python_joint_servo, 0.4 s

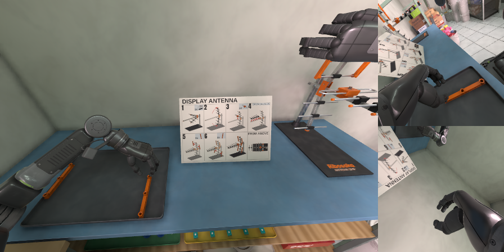R joints 77 44 -13 102 91 -64 -93, 557 -226 480, 97 23 0, -23 97 0, 28, tips 15 25 125, 24 68 125, 6 68 125, -10 40 66, -22 39 59. L joints 55 58 -37 106 104 -84 -37, 424 226 90, -11 -7 -99, -20 98 -4, 26, tips 15 -26 125, 24 -67 125, 6 -67 125, -10 -40 66, -21 -39 59. Torso joints 213. Base. Head 9 29. Camera 145 14 515, 80 13 -58, 15 -99 -2
right.servo_j([1.348, 0.771, -0.221, 1.777, 1.583, -1.118, -1.632])
right.gripper.move(0.028)
right.move_thumb(0.015, 0.025, 0.125)
right.move_index(0.024, 0.068, 0.125)
right.move_middle(0.006, 0.068, 0.125)
right.move_ring(-0.010, 0.040, 0.066)
right.move_little(-0.022, 0.039, 0.059)
left.servo_j([0.968, 1.004, -0.643, 1.849, 1.814, -1.469, -0.643])
left.gripper.move(0.026)
left.move_thumb(0.015, -0.026, 0.125)
left.move_index(0.024, -0.067, 0.125)
left.move_middle(0.006, -0.067, 0.125)
left.move_ring(-0.010, -0.040, 0.066)
left.move_little(-0.021, -0.039, 0.059)
torso.move(0.213)
base.move(0.000, 0.000, 0.000)
head.move(0.151, 0.500)

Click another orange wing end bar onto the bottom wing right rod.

right.move_index(0.024, 0.069, 0.125)
right.move_middle(0.006, 0.069, 0.125)
right.move_little(-0.021, 0.039, 0.060)
left.servo_j([0.930, 1.001, -0.660, 1.841, 1.783, -1.448, -0.667])
left.move_middle(0.006, -0.068, 0.125)
head.move(0.149, 0.498)
